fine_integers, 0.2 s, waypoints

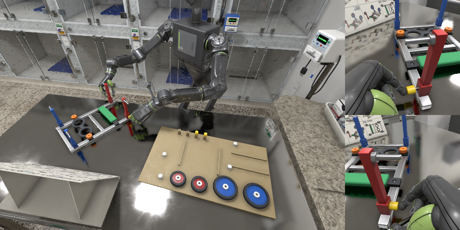R 658 -139 37, 12 66 -74, 99 -15 2, 13, tips 15 27 124, 15 66 125, 7 44 74, -10 40 66, -21 39 60. L 660 131 38, 5 -61 -79, -100 -7 -1, 12, tips 14 -27 124, 15 -66 126, 7 -43 74, -10 -40 66, -22 -39 60. Base. Camera 1010 780 725, -51 -51 -69, -71 70 1
65843,-13854,3714,-19488,-16833,-7651,1292,1450,2683,12408,1510,6596,12502,650,4352,7428,-990,3995,6584,-2141,3936,5975,65976,13132,3801,19118,-17915,6701,1237,1447,-2711,12405,1532,-6576,12607,666,-4320,7418,-986,-3999,6575,-2160,-3928,5974,0,0,0

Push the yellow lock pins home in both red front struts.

65734,-12844,3599,-19243,-16919,-7642,1299,1419,2637,12405,1610,6696,12602,644,4345,7429,-995,4005,6571,-2127,3951,5935,65933,12014,3991,18816,-18005,6765,992,1462,-2695,12402,1732,-6176,12507,654,-4384,7359,-987,-3998,6580,-2129,-3892,5946,-3,-14,-2
